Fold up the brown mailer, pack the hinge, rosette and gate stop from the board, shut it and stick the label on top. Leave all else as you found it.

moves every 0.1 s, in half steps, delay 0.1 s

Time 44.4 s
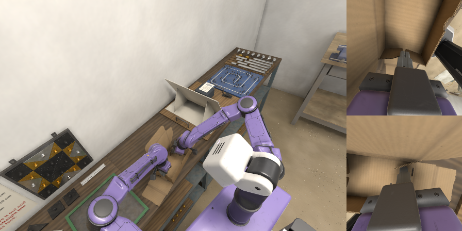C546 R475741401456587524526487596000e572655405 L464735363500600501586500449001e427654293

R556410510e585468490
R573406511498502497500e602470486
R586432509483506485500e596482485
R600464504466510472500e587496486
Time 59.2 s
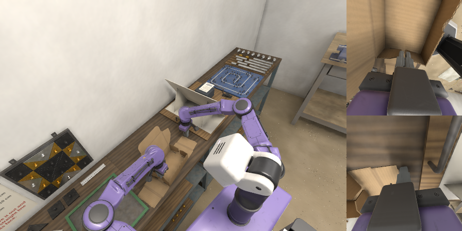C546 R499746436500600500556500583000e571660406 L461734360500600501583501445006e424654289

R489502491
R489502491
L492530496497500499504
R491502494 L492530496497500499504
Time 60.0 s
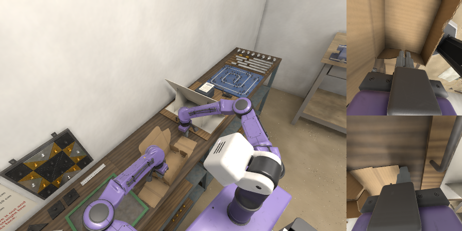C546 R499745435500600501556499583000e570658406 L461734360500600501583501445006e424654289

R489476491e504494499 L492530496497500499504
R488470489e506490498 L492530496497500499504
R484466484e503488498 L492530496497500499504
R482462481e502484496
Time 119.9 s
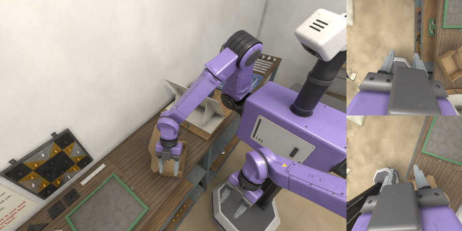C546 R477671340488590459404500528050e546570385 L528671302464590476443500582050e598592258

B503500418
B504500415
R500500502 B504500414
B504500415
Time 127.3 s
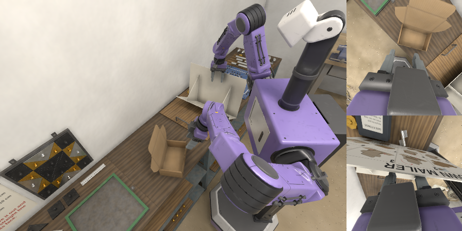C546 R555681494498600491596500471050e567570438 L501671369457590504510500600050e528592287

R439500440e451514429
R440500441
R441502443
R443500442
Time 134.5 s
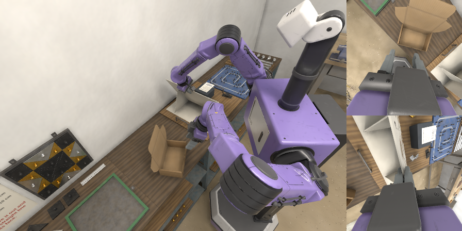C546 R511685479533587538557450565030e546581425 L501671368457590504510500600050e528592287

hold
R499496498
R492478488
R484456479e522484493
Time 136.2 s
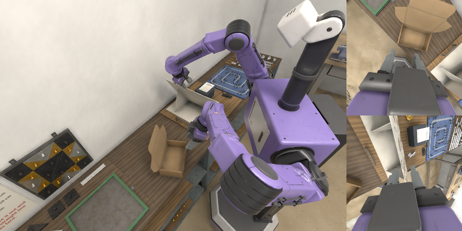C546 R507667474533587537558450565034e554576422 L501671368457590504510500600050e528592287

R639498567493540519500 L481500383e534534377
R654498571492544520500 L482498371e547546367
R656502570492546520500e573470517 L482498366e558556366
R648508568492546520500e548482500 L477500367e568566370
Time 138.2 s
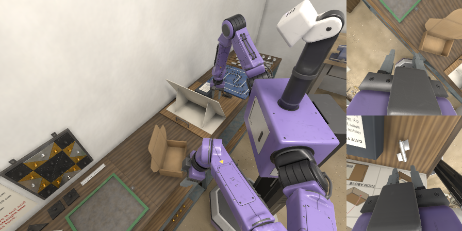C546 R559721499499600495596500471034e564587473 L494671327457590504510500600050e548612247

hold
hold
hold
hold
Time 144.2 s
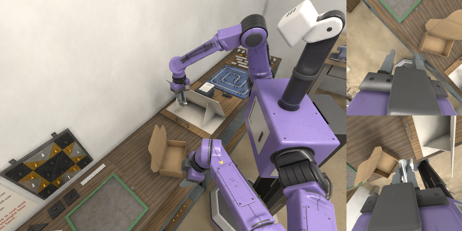C546 R495667429504600497580499559017e565571417 L493671326457590504510500600050e548612247

R468496323497462502500e472510511
R456496328497462502500e448522508
R443500332497464502500e425536506
R431508347497466502500e414552489
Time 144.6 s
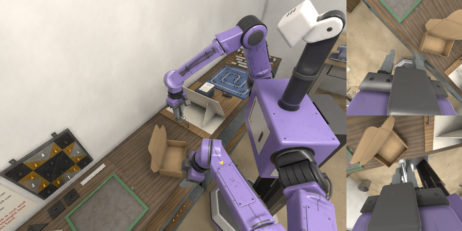C546 R490666401504600498567499574017e559574417 L493671326457590504510500600050e548612247

R426522365498468501500e407564482
R434546392498470501500e410570480
R447570420498470501500
R464596445497472502500e427570491
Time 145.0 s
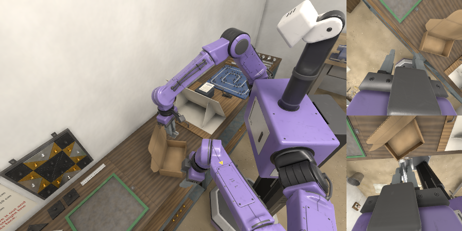C546 R479671381505600499552498585017e544584414 L493671326457590504510500600050e548612247

R474614464497472502500e434570498
R484630479497472502500e440572499
R491642489498472501500e443574497
R495648496498472501500e443582504
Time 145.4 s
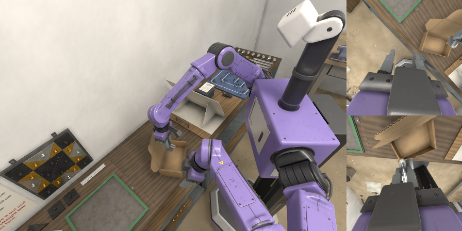C546 R475689375505600498539499592017e535596413 L493671326457590504510500600050e548612247

R497652499498474501500e446588505
R498652501499474503500e450594500
R498646501499474503500
R501606502499480503500
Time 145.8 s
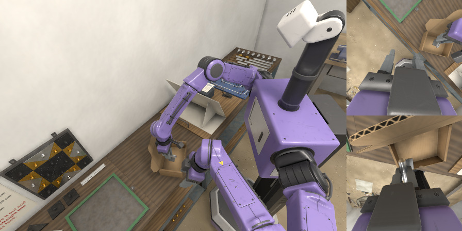C546 R475713374506600499525499597017e526610413 L493671326457590504510500600050e548612247

R501560502
hold
hold
hold
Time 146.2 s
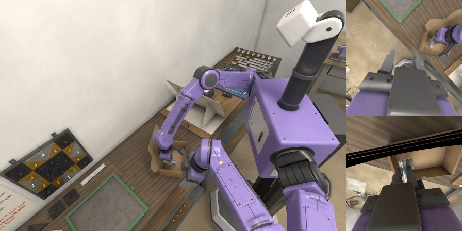C546 R475723374505600499518500598017e525615412 L493671326457590504510500600050e548612247

hold
hold
hold
R497498502
hold
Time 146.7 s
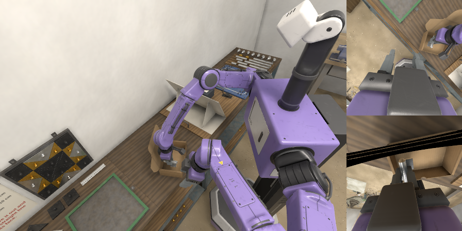C546 R475723374505600499518500598017e525615412 L493671326457590504510500600050e548612247

hold
hold
hold
hold
R503532501e489528505
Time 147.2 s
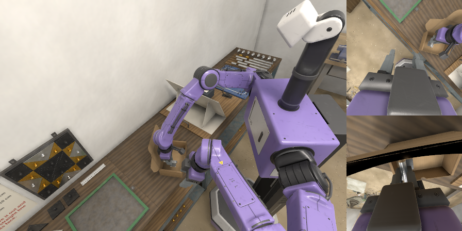C546 R474723375505600499518500598017e524615413 L493671326457590504510500600050e548612247

R503566501e483554507
R504598499
R501604502
R502590499
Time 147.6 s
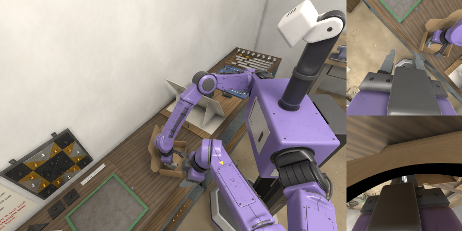C546 R475736375505600499518500598017e522625413 L493671326457590504510500600050e548612247

R502566499e493556497
R502536499
R501516502500500500510
R501504502500500500508
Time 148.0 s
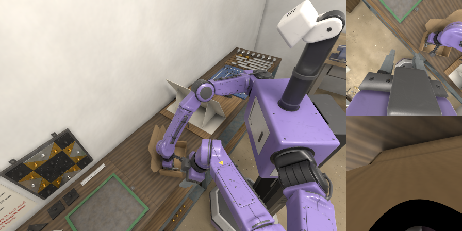C546 R475744375505600499518500598028e521632412 L493671326457590504510500600050e548612247

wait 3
R500500500
hold
hold
R500454500
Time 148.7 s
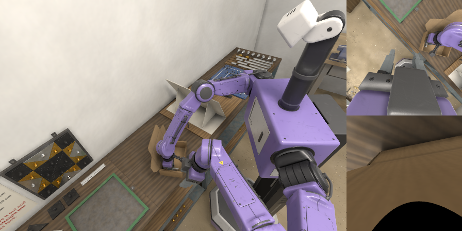C546 R475744375505600499518500598025e521632412 L493671326457590504510500600050e548612247

R500406500
R498362501500502500500
R501344502500504500500
R503332505501508502500e533380529
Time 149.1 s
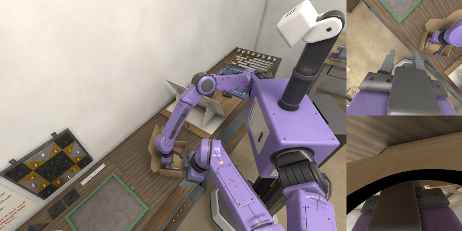C546 R474727375504600499518500598025e523618414 L493671326457590504510500600050e548612247

R503324508502512503500e543382529
R503320508502512503500e550386529
R502320513502514503500e555396526
R501328523502514503500e556408530
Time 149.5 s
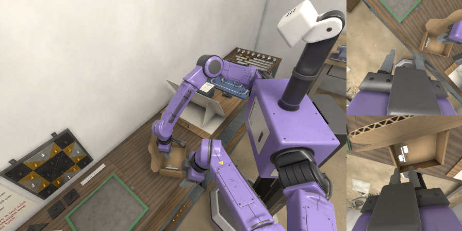C546 R474700376502600500525500597025e530600419 L493671326457590504510500600050e548612247

R500342533502514503503e555420533
R497362554503514505500e551432541
R495382573503514505511
R490404595503514505500
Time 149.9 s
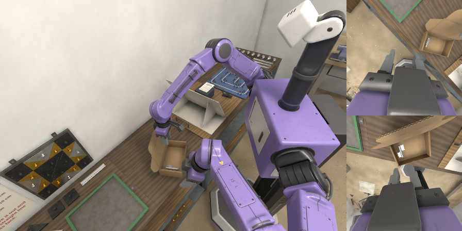C546 R474676383499600501532499595038e539588425 L493671326457590504510500600050e548612247

R488426613502514503510
R485448634504514502500
R483466650504514502510
R483480667503512505500e527492585
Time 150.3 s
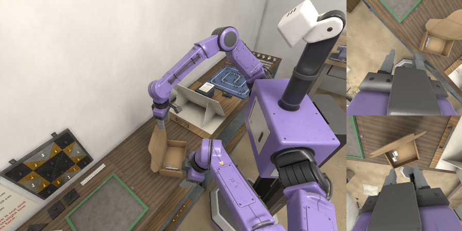C546 R472666402497600503539499592058e545582435 L493671326457590504510500600050e548612247

R485492675503512505510e526498591
R489496680503512505500e529504591
R495500682503514505500e529506584
R501500681503514505500e534508581
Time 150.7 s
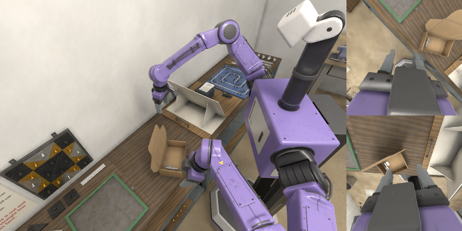C546 R470665430494600504545499589068e550582449 L493671327457590504510500600050e548612247

R510498680503514505500e538508580
R519498679503512505500e544510579
R529498679503512505503e549512578
R540498677505512504500e554514575
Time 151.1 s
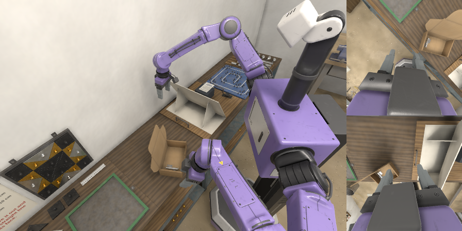C546 R472665459492599506552499586071e556584462 L493671326457590505510500600050e548612247

R549498676505512504500e559518571
R558498672504512502500e564520568
R566500667502510503500e569522565
R577500662502510503500e575522563
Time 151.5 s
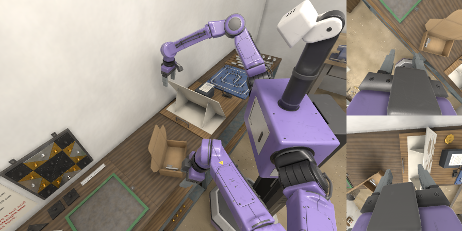C546 R481665486490599508557499582071e566587474 L493671326457590504510500600050e548612247

R586506657502510503500e579524558
R591518650504510502500
R592536641504508502500e556512528
R590562630504508502500e535506513
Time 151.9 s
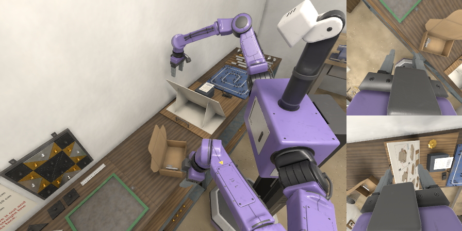C546 R495667511489599509561500579071e578591483 L493671327457590504510500600050e548612247

R584584622e513504506
R581604612504506502500e492508505
R576618608502506503500e474516508
R571626602502506503500e459526510
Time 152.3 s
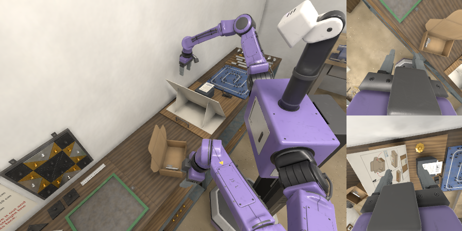C546 R508682529488599510563500577071e579592484 L493671326457590504510500600050e548612247

R567628595504506502500e455542520
R557632580e466560532
R544636564503504501500
R527640542
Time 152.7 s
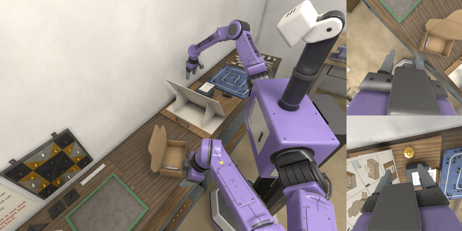C546 R517703542487599511565500576071e574601488 L493671326457590504510500600050e548612247

R516638525
R508602512
R502558503
hold
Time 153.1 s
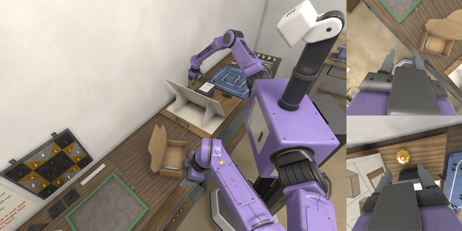C546 R520721546487599511566500575071e571612493 L493671327457590504510500600050e548612247

hold
hold
hold
hold
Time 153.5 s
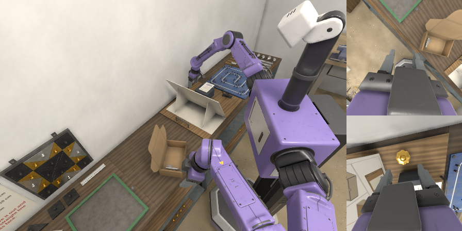C546 R519722545487599511566500575071e571612493 L493671326457590504510500600050e548612247

R487536506
R475570514
R470598520
R470606524
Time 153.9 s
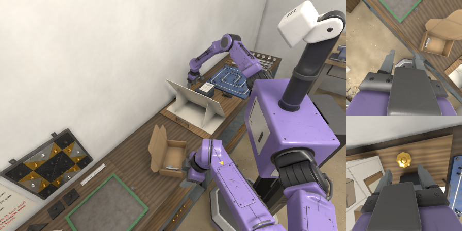C546 R516729547487599511566500575071e567621495 L493671326457590504510500600050e548612247

R480590518
R490570511
R498540504
hold
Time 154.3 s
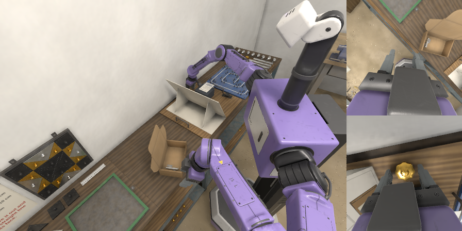C546 R514742549487599511566500575071e563633495 L493671327457590504510500600050e548612247

hold
hold
hold
R499500498500500500475
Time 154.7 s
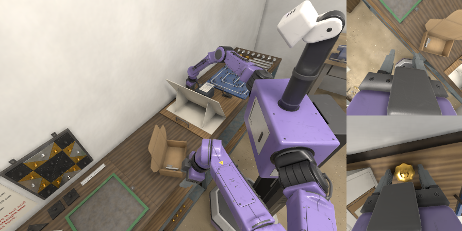C546 R514743549487599511566500575071e563634495 L493671327457590504510500600050e548612247

hold
hold
R500500500
hold
hold
R500500500500500500504
hold
R502500499
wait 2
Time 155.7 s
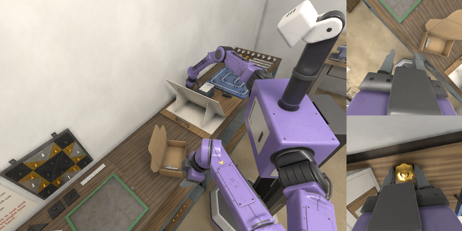C546 R514743549487599511566500575053e563633495 L493671326457590504510500600050e548612247

hold
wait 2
R502468499
R504434495
R507400493
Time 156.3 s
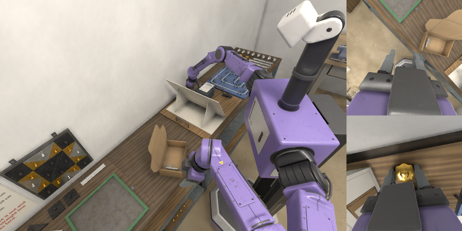C546 R514741549487599511566500575053e564630495 L493671327457590504510500600050e548612247

R510380489
R512360485
R513342480e543380474
R505334468e540378462
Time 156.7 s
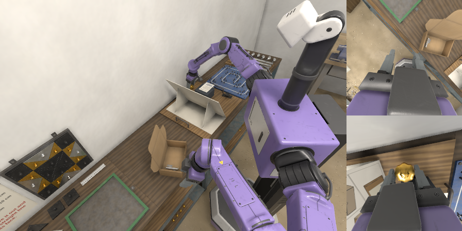C546 R515722547486598511566500575053e569613493 L493671326457590504510500600050e548612247

R494336454499498498500e535382451
R478342438499496498500e521392441
R462350424499494498500e502396427
R448356410500492500500
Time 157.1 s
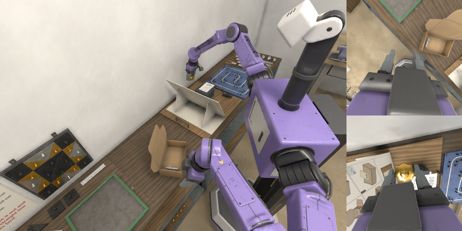C546 R514697540486598511565500576053e574595485 L493671327457590504510500600050e548612247

R437364400500492500500
R430374390500490500500
R427386385499490498500
R424408373499488498500
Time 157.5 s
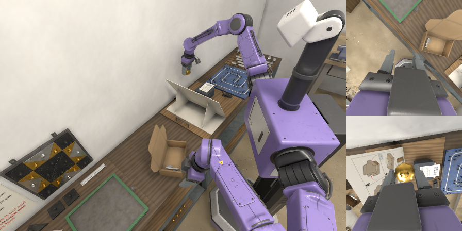C546 R504676525486598511562500579053e572583472 L493671327457590504510500600050e548612247

R420430363499486498500
R417458351499482498500
R419478343500480500500
R429494336500480500500e468482437
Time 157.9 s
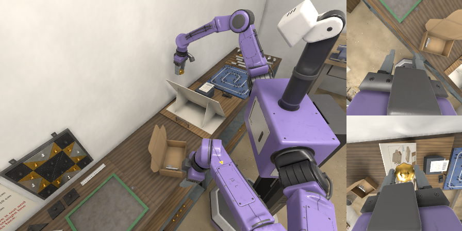C546 R492665504486598510556500583053e567577461 L493671327457590504510500600050e548612247

R441500330500480500500e474482435
R457502325498482501500
R469504322498482501500
R481506321497482499500
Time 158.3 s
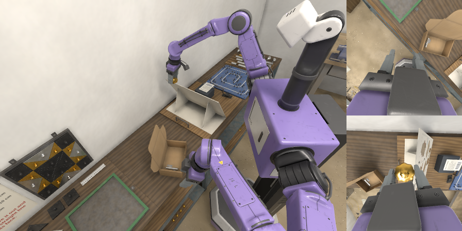C546 R482665477485598509547499588053e564574450 L493671327457590504510500600050e548612247

R489508319497482499500
R493510318499482498500e495488434
R498510317500484500500e493490435
R499512319500482500500e491496434
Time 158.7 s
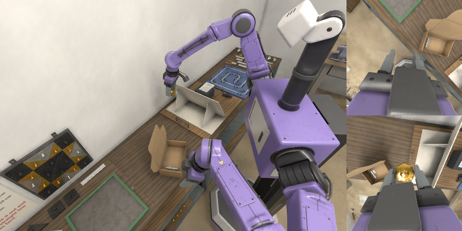C546 R480666449484598507538499592053e562572439 L493671326457590504510500600050e548612247

R500518325498482501500
R499528338497482499500
R500542354497484499500
R500558376497484499500
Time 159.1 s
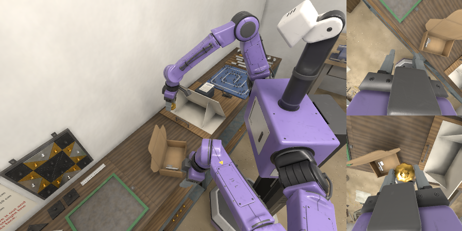C546 R480669422483598506529499596053e560572428 L493671326457590504510500600050e548612247

R500572395498488501500
R500588416498490501500
R501602435
R499618455500494500500
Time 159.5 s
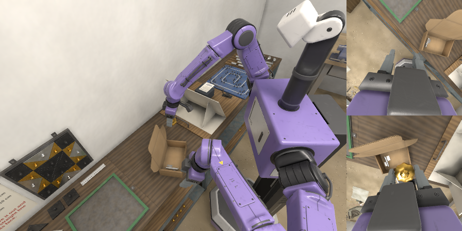C546 R480681406483598504523500597053e553577419 L493671326457590504510500600050e548612247

R499632472500494500500
R500642486
R501648494498496501500
R502652499498496501500
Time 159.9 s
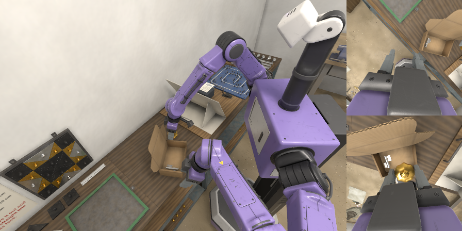C546 R479702401484599504520499598053e542587413 L493671326457590504510500600050e548612247

R501644502498496501500
R501606502
R501560502501498502500
hold
